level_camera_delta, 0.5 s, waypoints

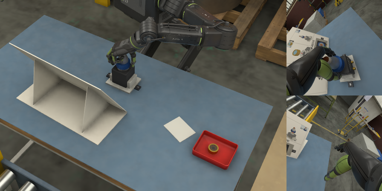R -490 877 1355, 0 100 0, -70 0 -71, 96, tips 15 -12 123, 21 106 124, 4 106 125, -13 107 122, -28 104 102. L -58 1094 1193, 0 100 0, 96 0 -26, 63, tips 15 -8 124, 24 -86 125, 6 -86 126, -10 -40 66, -22 -39 60. Base. Camera 2069, 2 73 68, 100 -2 0

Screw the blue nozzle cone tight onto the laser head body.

R499500500500500500500 L503500500501395500501t500500500i500500500m500500500r500500500l500500500 B500500500
